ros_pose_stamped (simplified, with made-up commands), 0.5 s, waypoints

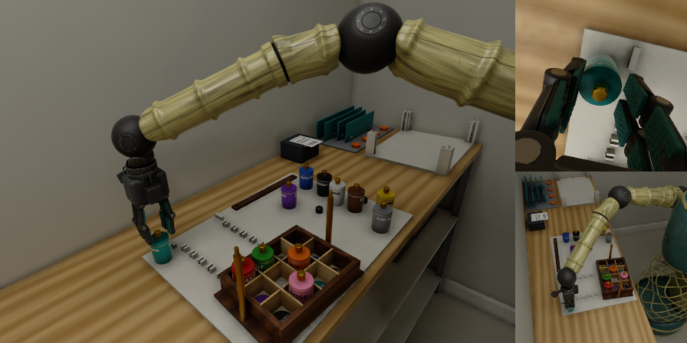R 818 313 958, 0 1 -100, 4 -100 -1, 42. Base. Camera 187 482 1390, 71 -54 -44, -63 -78 -6
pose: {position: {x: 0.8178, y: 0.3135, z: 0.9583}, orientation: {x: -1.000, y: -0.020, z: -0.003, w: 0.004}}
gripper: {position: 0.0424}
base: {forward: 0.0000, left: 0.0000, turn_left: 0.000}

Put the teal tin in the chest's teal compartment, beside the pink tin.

pose: {position: {x: 0.8172, y: 0.3134, z: 0.9557}, orientation: {x: -1.000, y: -0.020, z: -0.004, w: 0.004}}
gripper: {position: 0.0005}
